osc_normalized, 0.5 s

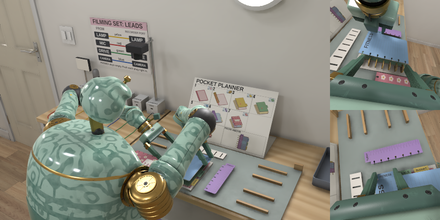R 568 -59 869, 11 -50 -86, -98 -20 -1, 43. L 480 91 894, 17 -77 -62, -98 -21 0, 110. Base. Camera -329 -786 1739, 60 64 -48, 71 -71 -7

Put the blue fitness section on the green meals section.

[-0.007, 0.021, -0.089, 0.011, 0.028, 0.013, 0.40, 0.000, 0.000, 0.000, 0.000, 0.000, 0.000, -1.00, 0.000, 0.000, 0.000]
